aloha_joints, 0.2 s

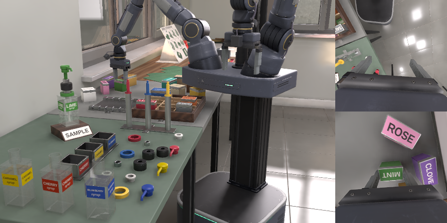R joints 74 34 -4 95 -5 31 106, 164 -624 52, 0 0 -100, 2 -100 0, 63. L joints -4 16 -2 109 -23 58 15, 409 237 259, 0 0 -100, 0 100 0, 110. Torso joints 529. Base. Camera 1537 862 495, -73 -62 -29, -64 77 0
[-0.074, 0.277, -0.037, 1.902, -0.403, 1.015, 0.262, 1.00, 1.285, 0.589, -0.062, 1.664, -0.089, 0.549, 1.855, 0.57, 0.529, 0.000, 0.000, 0.000]

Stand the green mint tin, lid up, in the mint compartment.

[-0.073, 0.277, -0.037, 1.902, -0.402, 1.015, 0.261, 1.00, 1.274, 0.523, -0.068, 1.678, -0.085, 0.601, 1.852, 0.52, 0.529, 0.000, 0.000, 0.000]
